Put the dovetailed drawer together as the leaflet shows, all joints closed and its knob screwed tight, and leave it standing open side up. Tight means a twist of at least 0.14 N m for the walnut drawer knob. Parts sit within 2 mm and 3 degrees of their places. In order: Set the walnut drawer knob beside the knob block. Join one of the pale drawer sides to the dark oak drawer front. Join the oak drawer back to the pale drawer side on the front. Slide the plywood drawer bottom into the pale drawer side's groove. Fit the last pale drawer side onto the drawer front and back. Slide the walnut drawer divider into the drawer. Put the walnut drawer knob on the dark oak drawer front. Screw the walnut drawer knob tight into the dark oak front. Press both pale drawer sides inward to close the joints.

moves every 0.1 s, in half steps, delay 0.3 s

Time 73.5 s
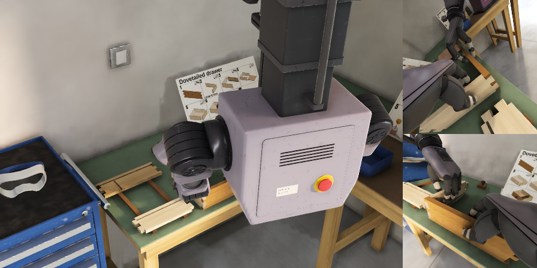C533 R531804633463590476429490570017t515531624i522564625m505562626r488559621l470557609e584742554 L498803626502600501413502451014t514470624i522440625m505441625r488442622l470444609e497731544

Ri500499500r500502500
Ri500498500
hold
hold
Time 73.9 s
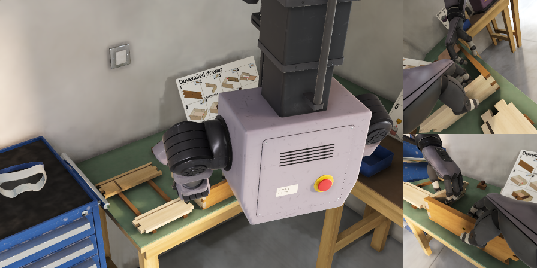C533 R531804633463590476429490570034t515523624i523572625m505570625r487570621l467569609e584742554 L498803626502600501413502451032t514477624i523430625m505430625r487430622l467430609e497731544

hold
R500492500 L500492500
R500482500 L500482500
R500466500 L498468499500498500500
R502446501501498498500 L494452498500494500500
R512428502501498496500i500501500m500501500r500501500l500501500 L482448498497486501500t501504500i500495500m500495500r500495500l499496500
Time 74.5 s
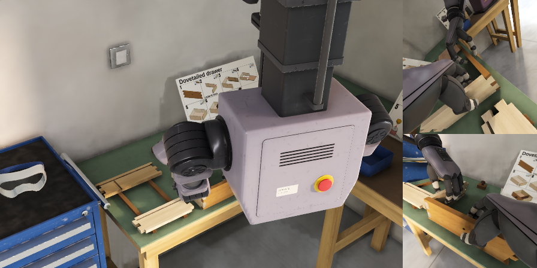C533 R531802633463590476429490570033t515523624i523570625m505570625r487570622l467571609e584742553 L498801626502600502413502451032t514477624i523430625m505430625r487430622l467429609e497732543

R529420503504498495500 L465456499495476503500t501508500i501492500m500492500r499492500l498492500
R549418505509496490500 L444474499492462506500t500511500i501489500m500489500r499489500l498490500
R568420505512494487500 L429492498490450505500t500512500i501489500m500489500r499489500l498490500
R580420500514494483500 L417502497492442506500t500512500i501489500m500489500r499489500l498490500
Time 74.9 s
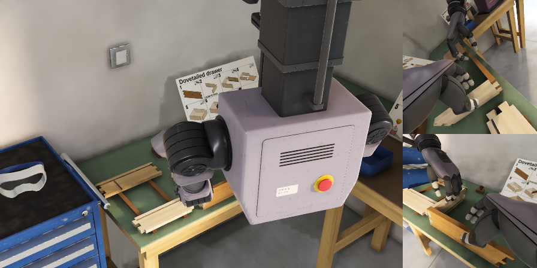C533 R532791634465591477429491569033t515523624i523571625m505571625r487571622l467571609e584743551 L495793626501600501416501445036t515479624i523428625m505428625r487427622l466427609e498733541

R588418494515494480500 L409504496494436505500t500511500i501489500m500489500r499489500l498492500
R590416487515494478500 L405502495499434504500t500511500i501489500m500488500r499489499l498493499
R589416478515494478500 L401496496503434503500t500511500i501489500m500488500r499489499l498491497
R586416473516494476500 L405494495506436502500t500510500i501492500m500490500r499490500l498492497
